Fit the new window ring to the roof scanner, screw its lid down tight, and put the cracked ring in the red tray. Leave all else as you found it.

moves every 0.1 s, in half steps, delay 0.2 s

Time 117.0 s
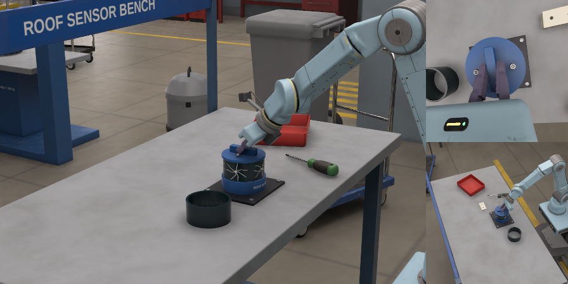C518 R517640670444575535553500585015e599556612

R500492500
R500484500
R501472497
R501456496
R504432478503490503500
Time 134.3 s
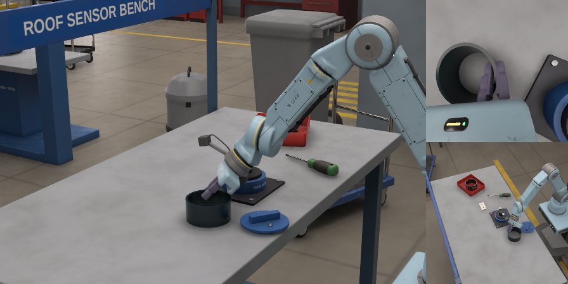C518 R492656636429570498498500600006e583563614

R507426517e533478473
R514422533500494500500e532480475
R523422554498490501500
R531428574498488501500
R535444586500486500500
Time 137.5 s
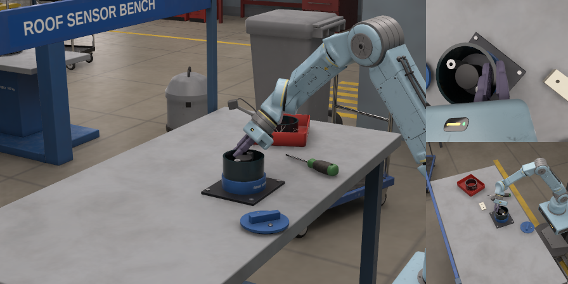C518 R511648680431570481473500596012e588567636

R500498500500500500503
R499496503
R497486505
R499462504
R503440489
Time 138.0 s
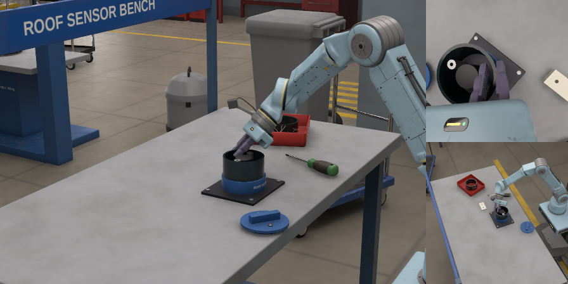C518 R511646680431570481473500596015e588567636

R514442450499498498500
R521456414501496496504
R526474396501496496500
R528490387501496496500
R528498382501496496500
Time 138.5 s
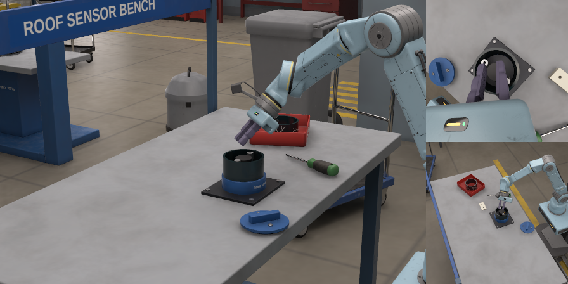C518 R515633661434572479470500595019e598558622

R528504382501496496503
R530518386501494496500
R528534389501494497500
R524552396501496497500
R523558411501496496500
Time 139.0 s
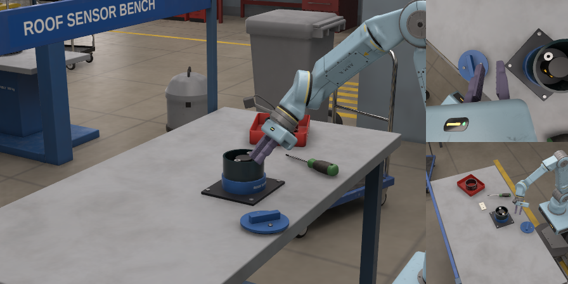C518 R523637632437574478467500594022e610552608

R518548436
R512528463499498498503
R504512484
hold
hold
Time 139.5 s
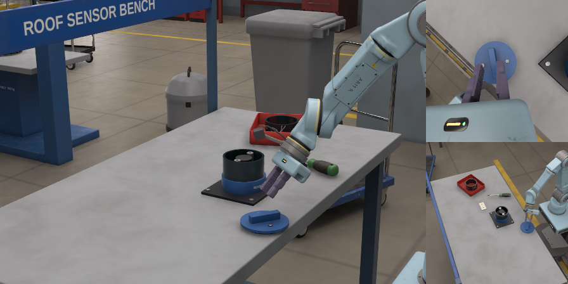C518 R526648617439576477465500594025e610551605

hold
hold
R495516497
R490534495
R489552493
R492558496
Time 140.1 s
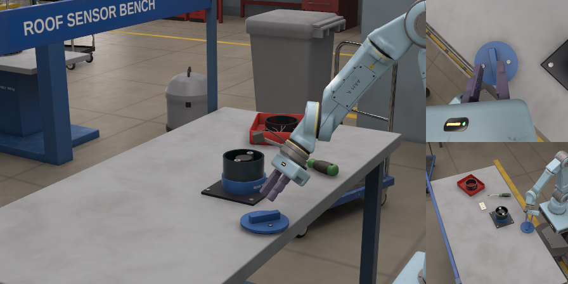C518 R525651616439576476465500594025e607552607

R496546499
R499528498500500500494
R503512495
R503502495
hold
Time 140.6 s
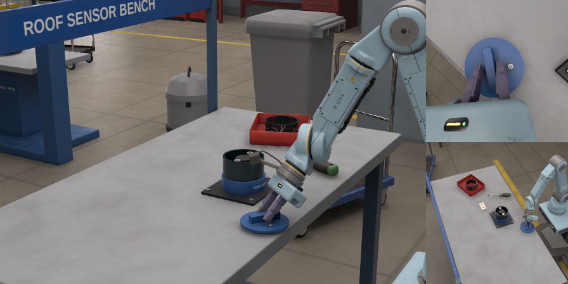C518 R524662615439575477465500594019e598556610

R501500497
hold
R500500500500500500481
hold
hold
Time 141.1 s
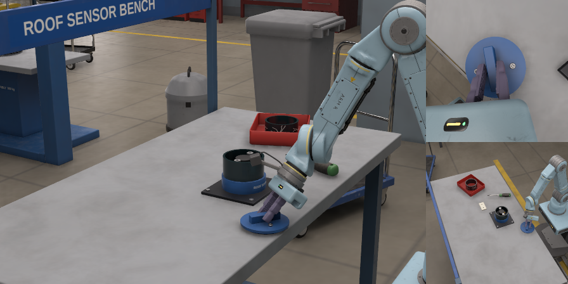C518 R524661615439575477465500594016e598555610

hold
hold
hold
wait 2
R500492500
R500478500
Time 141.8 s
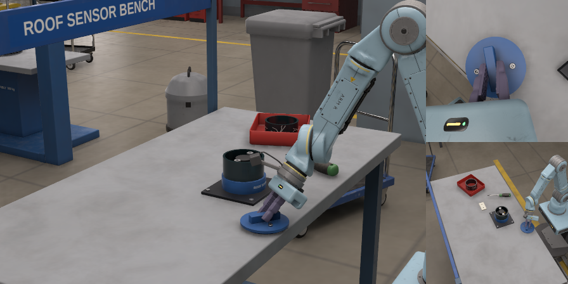C518 R524661615439575477465500594015e598555610

R500446500
R498414507500504500500
R494398535500516500500
R489402566500532500500
R485420593500544500500
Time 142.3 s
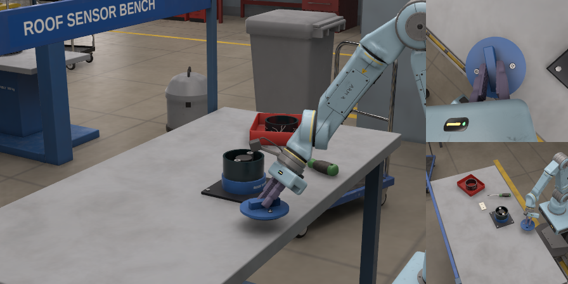C518 R524647616438576478467500594015e611551605

R485440607501552502500
R482466623501558502500
R481488629500562500500
R480508632500564500500
R483518622500562500500
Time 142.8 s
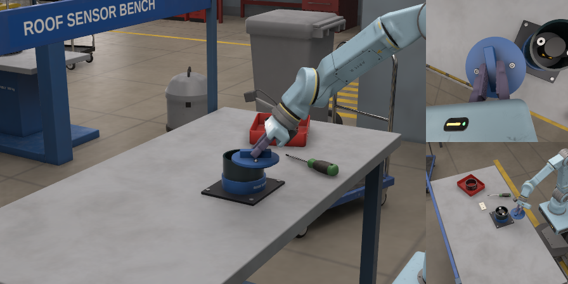C518 R520631645435576508513500599015e612551606

R489518591500546500500
R492514557503528501500
R498508528503514501500
hold
hold
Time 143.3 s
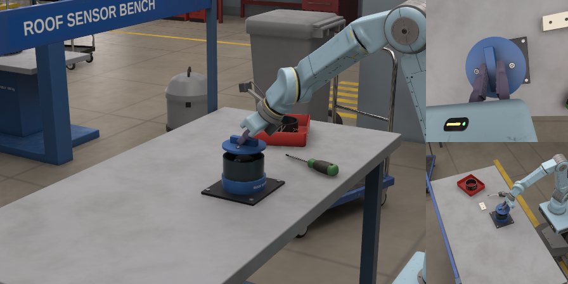C518 R517634670444575534552500585015e599555607

hold
hold
hold
R502510499500502500500
R503522501
R501524502
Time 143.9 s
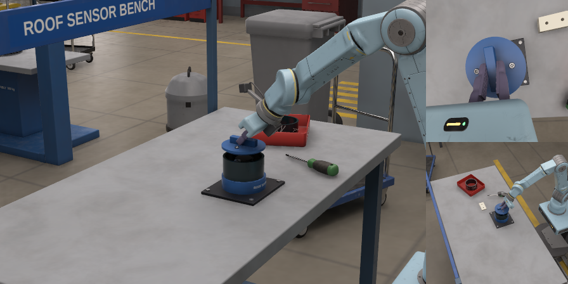C518 R517636670444575535553500585015e599555607

R501518502
R502514499
R502512499
R502512499497502499500
hold
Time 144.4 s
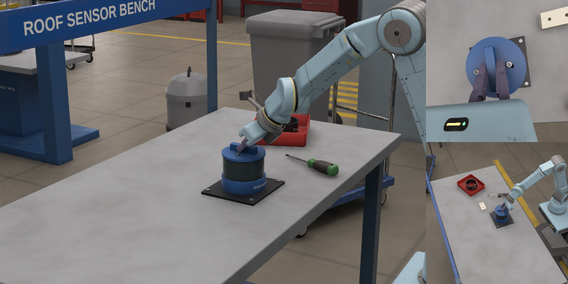C518 R517640670444575535553500585015e598556610

hold
hold
hold
hold
hold
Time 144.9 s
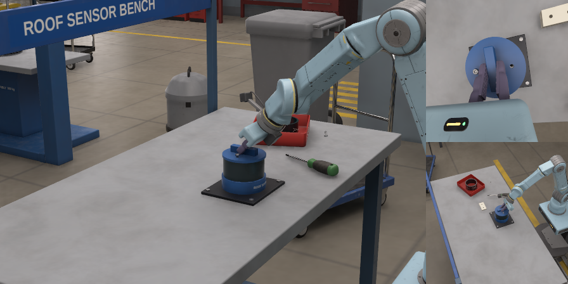C518 R517641670444575535554500584015e597556610

hold
hold
hold
hold
hold
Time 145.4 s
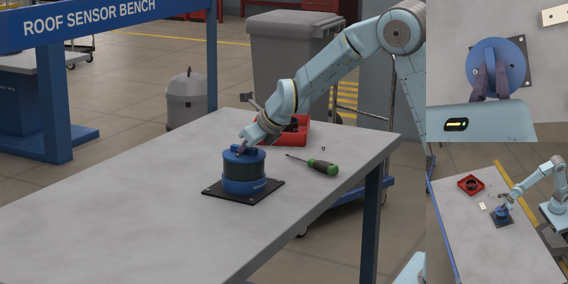C518 R517641670444575535554500584015e597556610

hold
R498502501500496500500
R498500501500494500500
hold
hold
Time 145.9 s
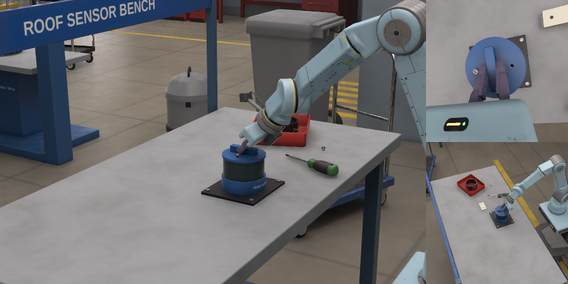C518 R517641671444575534552500585015e598556611

hold
R500502500500500500510
R500502500500500500504
R500500500499498498505
R501498502
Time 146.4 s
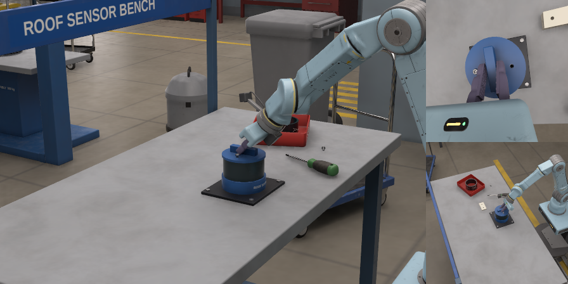C518 R517641671443575534552500585023e598556612

R502490506500500500500
R504468505
R503440501
R508416504501500502500
R514398510503500503500
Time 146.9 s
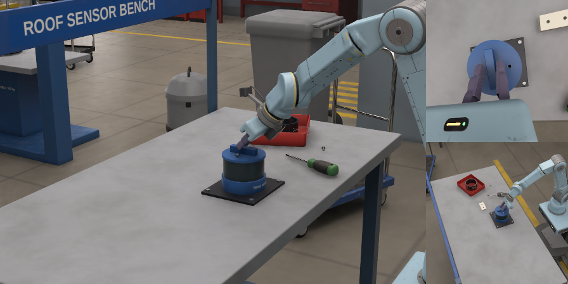C518 R517634671444576533551500586023e600555608

R527392519504502505500
R534398523504502505497
R538398528504502507500
R537396526504500507500
R538396528504500507500
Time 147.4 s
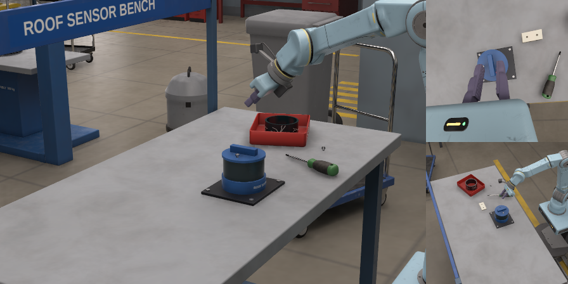C518 R526602677440571537552500585020e614551604

R537398526504502507500
R537398526504502507500
R538398528504500507500
R538398528504500507500
R537402524504502507497
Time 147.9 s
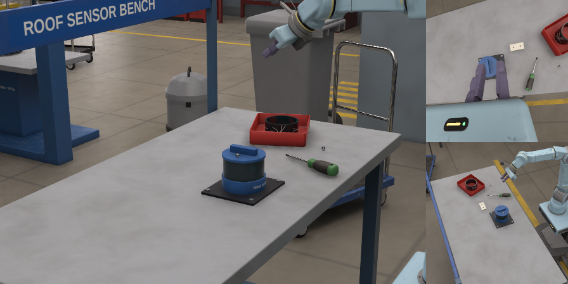C518 R536576684436566539553500585020e624549604

R527426519504502507500
R517454514
R506480506
hold
hold
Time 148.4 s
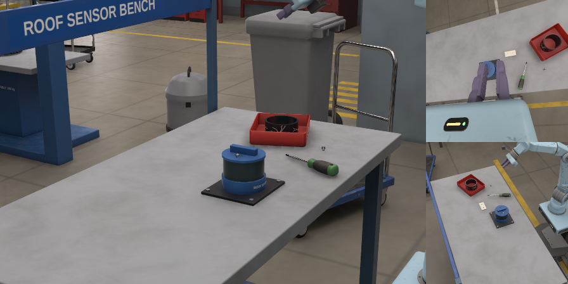C518 R542559688434562542553500585017e625549605

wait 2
R509526514491504499500
R520556531482510495500
R529582547472516492500
R535594552467520489500
R538600555467522489500
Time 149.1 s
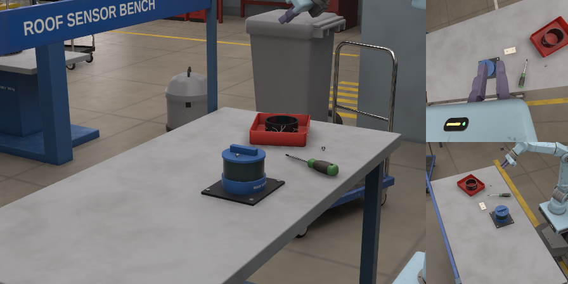C518 R545567692437567539558507581017e620550607

R539602557467524487500
R541602557467524487500
R538602555469524487500
R540600555472526485500
R538600555472528484500
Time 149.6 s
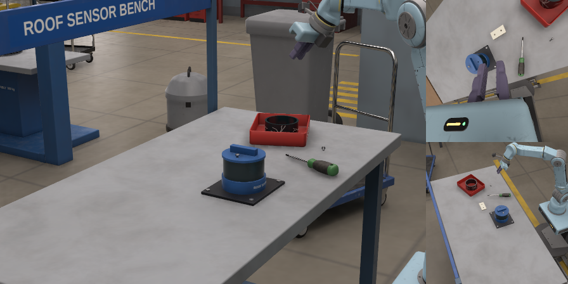C518 R556595708453584526575523562017e604555619

R538600555472528484500
R538600555474528483500
R538598555478528482500
R538600555477530480500
R540600555477530480500
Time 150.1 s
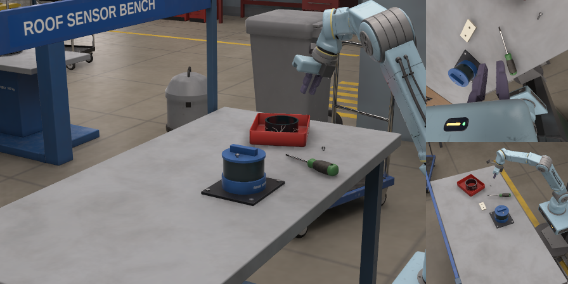C518 R566623723472595513591523534017e589568638

R540598555479530479500
R539598557483530478500
R536594554483528478500
R529570539486520483500
R518544524495512489500
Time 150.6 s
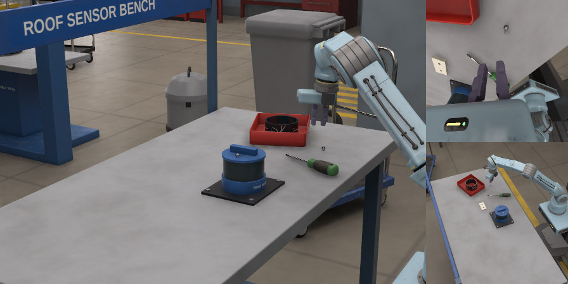C518 R578653740495600496600505500017e581591661

R507518510499506496500
hold
hold
hold
hold
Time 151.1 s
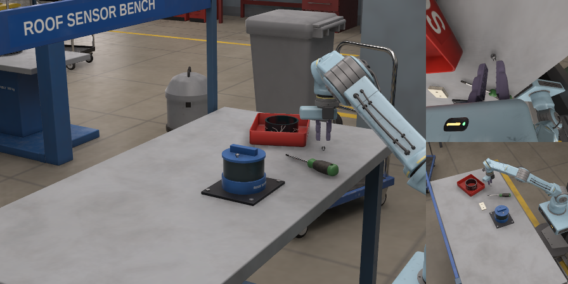C518 R580659743499600493600500494017e581597666

hold
R501510502500504500500
R501520504500508500500
R501526504499506498500
R501524502501504497500
R500516500
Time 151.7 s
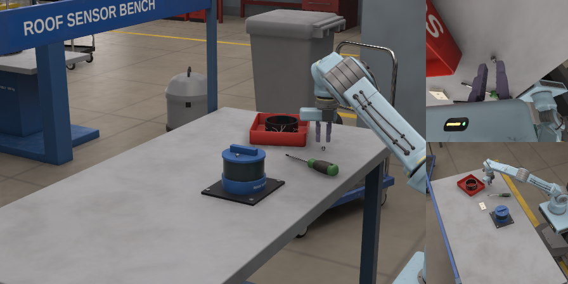C518 R581663744499600493599500490017e580599667

hold
hold
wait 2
R500502500
R500504500
R500506500
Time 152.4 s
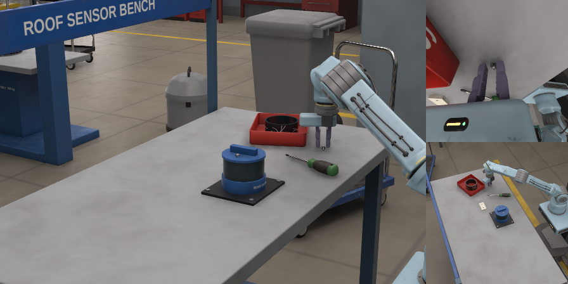C518 R581665744500600493599499489017e579599667

hold
R500504500
R500504500
R500504500
R500504500
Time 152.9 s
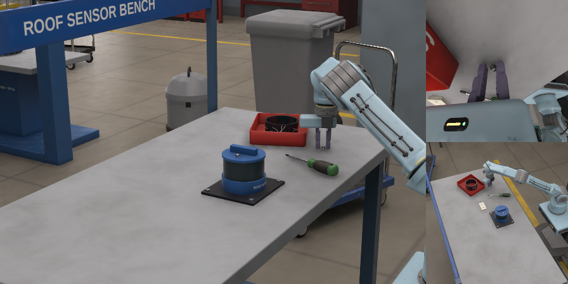C518 R581666744500600493599499489017e579600667

R500504500
R500506500
R500500500
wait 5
R499500503
R499500504500500500496
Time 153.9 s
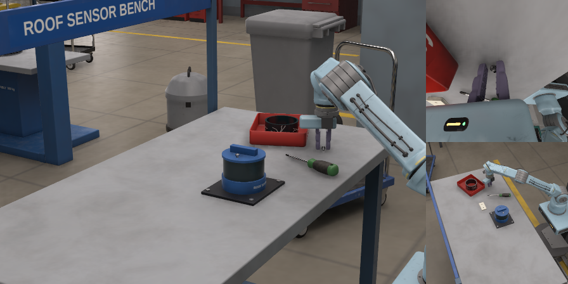C518 R581666744500600493599499489017e579600667

R499500503
hold
hold
R500500500500500500496
hold
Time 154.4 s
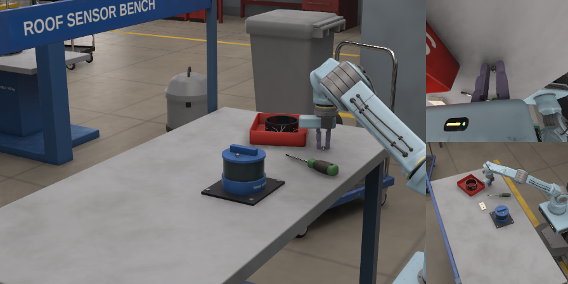C518 R580666744500600493599499489011e579600667

hold
hold
R500482500500500500497
R497460499
R494434494501496504500
R483418484500488508500
